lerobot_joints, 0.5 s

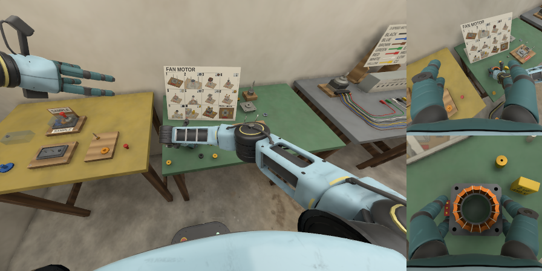R joints 67 -5 -97 57 -142 84 21, 562 -11 850, 45 -36 -82, -62 -79 0, 87, tips 19 -53 131, 19 50 132, -19 49 132, -19 -45 132. L joints 45 57 -9 120 -101 81 -83, 520 231 1239, 67 -47 -57, -58 -82 0, 112, tips 19 66 131, 19 -66 131, -19 -66 131, -19 66 131. Torso joints 749. Base. Camera 128 -10 1442, 60 -11 -79, -17 -99 0
{"right_j1.pos": 66.6, "right_j2.pos": -4.7, "right_j3.pos": -97.5, "right_j4.pos": 57.1, "right_j5.pos": -141.7, "right_j6.pos": 84.2, "right_j7.pos": 20.8, "right_grip.pos": 78, "right_thumb_x.pos": 19.3, "right_thumb_y.pos": -53.0, "right_thumb_z.pos": 130.9, "right_index_x.pos": 18.6, "right_index_y.pos": 49.9, "right_index_z.pos": 131.5, "right_middle_x.pos": -18.6, "right_middle_y.pos": 49.0, "right_middle_z.pos": 131.7, "right_ring_x.pos": -18.6, "right_ring_y.pos": -44.5, "right_ring_z.pos": 132.3, "left_j1.pos": 44.9, "left_j2.pos": 56.8, "left_j3.pos": -8.7, "left_j4.pos": 120.1, "left_j5.pos": -100.8, "left_j6.pos": 81.3, "left_j7.pos": -83.3, "left_grip.pos": 100, "left_thumb_x.pos": 18.6, "left_thumb_y.pos": 66.1, "left_thumb_z.pos": 131.0, "left_index_x.pos": 18.6, "left_index_y.pos": -66.1, "left_index_z.pos": 131.0, "left_middle_x.pos": -18.6, "left_middle_y.pos": -66.1, "left_middle_z.pos": 131.0, "left_ring_x.pos": -18.6, "left_ring_y.pos": 66.1, "left_ring_z.pos": 131.0, "t1.pos": 749.4, "forward.pos": 0.0, "left.pos": 0.0, "turn_left.pos": 0.0}

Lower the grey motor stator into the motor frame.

{"right_j1.pos": 68.2, "right_j2.pos": -2.2, "right_j3.pos": -96.6, "right_j4.pos": 62.2, "right_j5.pos": -140.7, "right_j6.pos": 85.8, "right_j7.pos": 20.1, "right_grip.pos": 64, "right_thumb_x.pos": 18.5, "right_thumb_y.pos": -13.4, "right_thumb_z.pos": 127.0, "right_index_x.pos": 18.6, "right_index_y.pos": -6.0, "right_index_z.pos": 117.7, "right_middle_x.pos": -18.6, "right_middle_y.pos": -5.4, "right_middle_z.pos": 119.0, "right_ring_x.pos": -18.6, "right_ring_y.pos": 1.4, "right_ring_z.pos": 121.3, "left_j1.pos": 44.7, "left_j2.pos": 56.9, "left_j3.pos": -8.4, "left_j4.pos": 120.4, "left_j5.pos": -100.7, "left_j6.pos": 81.3, "left_j7.pos": -83.1, "left_grip.pos": 100, "left_thumb_x.pos": 18.6, "left_thumb_y.pos": 66.1, "left_thumb_z.pos": 131.0, "left_index_x.pos": 18.6, "left_index_y.pos": -66.2, "left_index_z.pos": 131.0, "left_middle_x.pos": -18.6, "left_middle_y.pos": -66.2, "left_middle_z.pos": 131.0, "left_ring_x.pos": -18.6, "left_ring_y.pos": 66.2, "left_ring_z.pos": 131.0, "t1.pos": 749.5, "forward.pos": 0.0, "left.pos": -0.1, "turn_left.pos": 0.0}
